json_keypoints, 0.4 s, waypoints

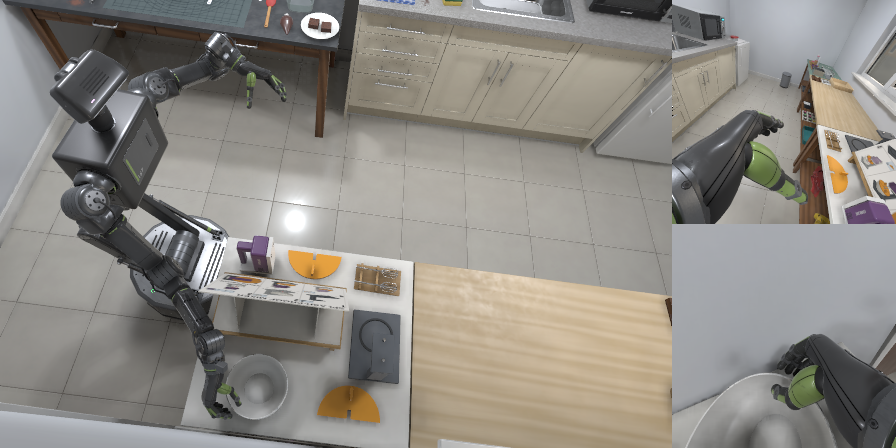R 551 -632 879, 70 -28 -65, -47 -87 -13, 24, tips 15 28 124, 21 67 126, 4 67 125, -12 67 122, -27 69 109. L 425 269 1217, 41 -66 -63, -86 -51 -1, 96, tips 15 12 123, 21 -106 124, 4 -106 125, -13 -107 122, -28 -104 102. Base. Camera 767 -680 2295, -2 46 -89, 98 20 8
{"right": {"points": [467.1, -597.8, 957.6, 561.8, -612.3, 882.0, 541.0, -650.7, 876.1], "thumb": [15.0, 27.5, 124.3], "index": [21.0, 66.5, 125.7], "middle": [4.1, 66.7, 125.0], "ring": [-12.4, 67.0, 121.8], "little": [-27.5, 69.2, 109.2]}, "left": {"points": [375.8, 348.8, 1293.2, 374.7, 239.6, 1216.7, 474.3, 299.2, 1218.3], "thumb": [15.1, 12.0, 123.1], "index": [21.1, -105.6, 124.2], "middle": [4.0, -106.2, 125.3], "ring": [-12.6, -106.9, 121.5], "little": [-28.2, -104.4, 102.2]}, "base": [0.0, 0.0, 0.000]}

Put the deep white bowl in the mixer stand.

{"right": {"points": [467.0, -597.8, 944.3, 561.6, -613.0, 868.8, 540.5, -651.2, 862.9], "thumb": [15.0, 27.3, 124.4], "index": [20.9, 66.1, 126.0], "ring": [-12.5, 67.3, 121.8], "little": [-27.4, 69.1, 109.2]}, "left": {"points": [375.7, 348.8, 1293.2, 374.7, 239.6, 1216.7, 474.3, 299.2, 1218.4]}, "base": [0.0, 0.1, 0.000]}
